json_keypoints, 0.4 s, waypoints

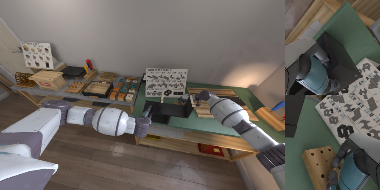R 776 -274 30, 4 4 -100, 67 74 6, 3, tips 24 41 133, 27 76 136, 9 54 93. L 592 31 138, 97 -24 0, 0 0 100, 10, tips 22 -39 154, 31 -69 155, 5 -70 155. Base. Camera 129 14 756, 70 12 -71, 17 -99 0
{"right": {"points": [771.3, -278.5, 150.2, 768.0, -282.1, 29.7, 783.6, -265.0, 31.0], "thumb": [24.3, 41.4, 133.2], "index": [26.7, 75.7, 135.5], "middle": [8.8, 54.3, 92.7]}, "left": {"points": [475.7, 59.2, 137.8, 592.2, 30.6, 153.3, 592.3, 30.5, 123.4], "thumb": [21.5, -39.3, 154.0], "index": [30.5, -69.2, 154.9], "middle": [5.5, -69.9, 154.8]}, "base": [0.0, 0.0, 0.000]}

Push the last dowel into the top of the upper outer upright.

{"right": {"points": [771.4, -278.8, 149.5, 769.0, -281.2, 29.2, 782.5, -266.4, 30.3], "thumb": [24.3, 45.5, 133.1], "index": [27.7, 70.7, 135.5], "middle": [8.8, 54.1, 92.2]}, "left": {"points": [475.3, 58.9, 136.7, 591.8, 30.4, 146.9, 591.9, 30.4, 126.9], "thumb": [21.3, -55.9, 149.4], "index": [29.9, -59.3, 151.1], "middle": [5.7, -66.1, 153.3]}}
